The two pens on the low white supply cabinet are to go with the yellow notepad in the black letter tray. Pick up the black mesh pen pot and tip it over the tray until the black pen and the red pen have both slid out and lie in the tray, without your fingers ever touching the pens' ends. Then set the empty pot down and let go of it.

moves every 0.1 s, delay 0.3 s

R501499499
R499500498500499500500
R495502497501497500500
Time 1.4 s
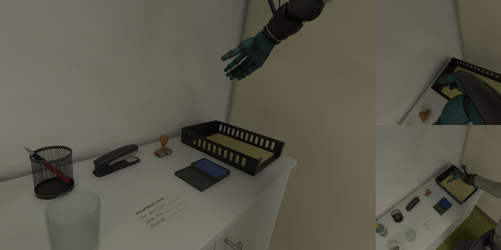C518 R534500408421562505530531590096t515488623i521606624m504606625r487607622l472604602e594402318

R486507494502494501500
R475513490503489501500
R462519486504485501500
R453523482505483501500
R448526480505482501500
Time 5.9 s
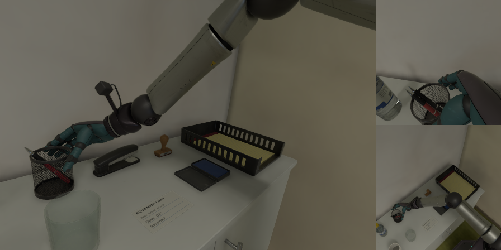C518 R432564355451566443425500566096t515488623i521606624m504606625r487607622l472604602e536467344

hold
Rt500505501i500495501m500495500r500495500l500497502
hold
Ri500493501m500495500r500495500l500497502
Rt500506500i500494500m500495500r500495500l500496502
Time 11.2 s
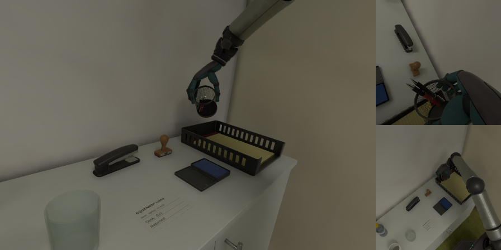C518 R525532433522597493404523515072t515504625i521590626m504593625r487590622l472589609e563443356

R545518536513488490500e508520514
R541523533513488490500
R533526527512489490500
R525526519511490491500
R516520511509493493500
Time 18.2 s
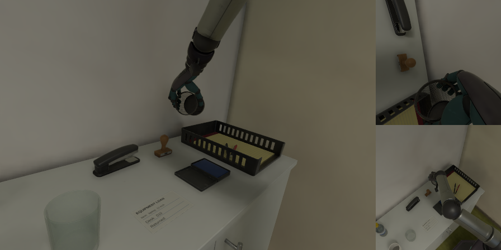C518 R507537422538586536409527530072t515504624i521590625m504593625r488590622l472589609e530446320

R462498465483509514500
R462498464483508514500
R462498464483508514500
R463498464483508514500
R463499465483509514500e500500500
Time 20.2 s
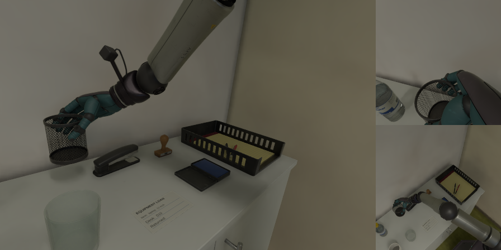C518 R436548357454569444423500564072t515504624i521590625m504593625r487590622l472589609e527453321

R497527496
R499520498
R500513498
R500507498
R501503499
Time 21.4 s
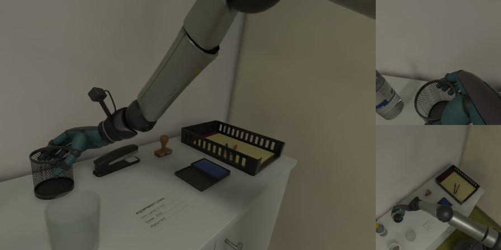C518 R431566353450566443425500566072t515504624i521590625m504593625r488589621l472589609e523470324

R505495504t499483498i500513499m500513500r500516500l501510495
R508488508t500486498i500510499m500510500r500513500e501493500
R512483512t500492499r500509500l500509496
R516476517i500503500l499506497
R519471522l499507497
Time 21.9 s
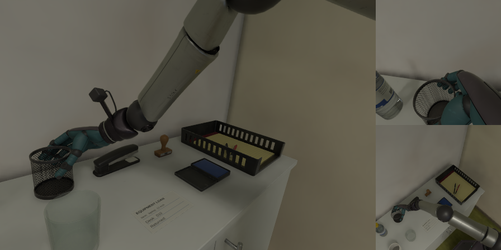C518 R431566353450566443425500566088t515495624i521597625m504600626r487598622l473592608e523470325

R522467524l499505497
R523465525
R521465523
R519467521
R514475516e507487503
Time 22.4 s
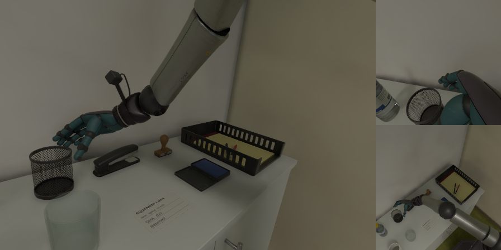C518 R438556361450566444425500566096t515487623i521606624m504606626r487607622l472603603e526461326

R510483510e504492501
R506492505e501498500
hold
hold
hold
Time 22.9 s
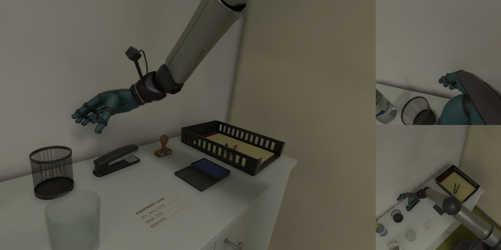C518 R445543369450566443425500566096t515487623i521606624m504606625r487607622l472604602e531452328

hold
hold
hold
R502499501
hold
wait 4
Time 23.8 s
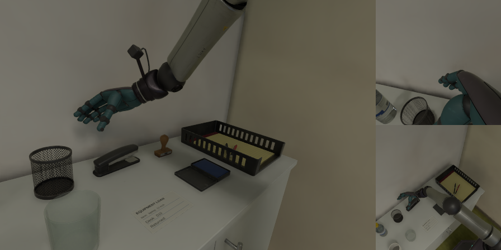C518 R446543370450566443425500566096t515487623i521606624m504606625r487607622l472604602e531452328

hold
hold
hold
hold
hold
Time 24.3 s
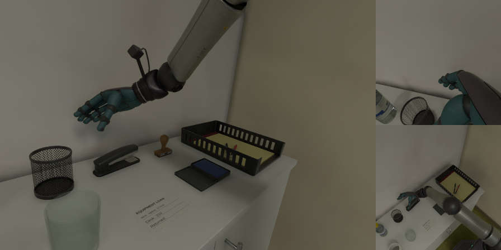C518 R446543370450566443425500566096t515487623i521606624m504606625r487607622l472604602e531452328

hold
hold
hold
hold
hold
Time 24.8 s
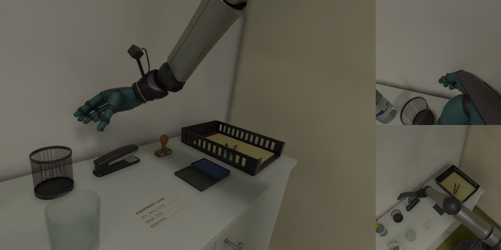C518 R446543370450566443425500566096t515487623i521606624m504606625r487607622l472604602e531452328

done
